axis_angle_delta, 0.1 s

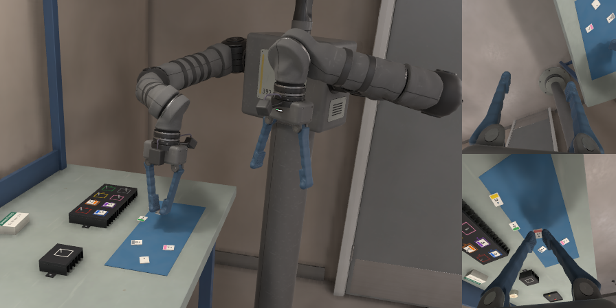R 624 22 908, 14 5 -99, -23 97 1, 14. L 529 296 1058, 0 0 -100, -11 -99 0, 124. Camera 1306 779 1404, -74 -59 -32, -64 77 6

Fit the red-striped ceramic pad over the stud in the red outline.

right position: 3.6 -5.4 0.8; rotation: -0.04 0.05 -1.00 24.0; gripper: 1.0
